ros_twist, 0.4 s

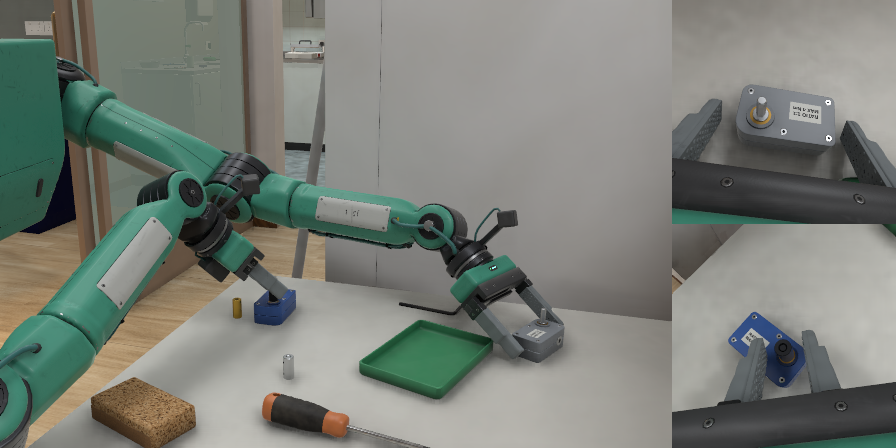R 543 11 859, 55 44 -71, 63 -78 0, 32. L 928 -22 819, 66 -48 -58, -58 -81 1, 106. Camera 778 -948 1242, -14 95 -28, 99 14 0

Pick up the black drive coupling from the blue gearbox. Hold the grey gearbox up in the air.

right_twist: {linear: {x: 0.000, y: 0.000, z: 0.000}, angular: {x: 0.00, y: 0.00, z: 0.00}}
right_gripper: {position: 0.000}
left_twist: {linear: {x: 0.000, y: 0.000, z: 0.000}, angular: {x: 0.02, y: 0.00, z: 0.00}}
left_gripper: {position: 0.067}
